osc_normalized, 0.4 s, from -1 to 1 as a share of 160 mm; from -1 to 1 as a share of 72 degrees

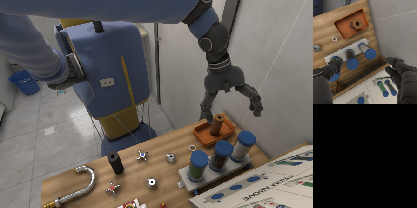R 667 236 1092, 35 22 -91, 48 79 38, 119, tips 0 -72 177, 15 69 178, -15 71 179. Base. Camera 879 -151 1530, -62 32 -71, 49 87 -4

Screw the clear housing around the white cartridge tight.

[-0.222, -0.175, 0.045, 0.056, -0.114, 0.089, -1.00, 0.000, -0.066, 0.005, 0.000, 0.082, 0.005, 0.000, 0.079, 0.004, 0.000, 0.001, 0.001]
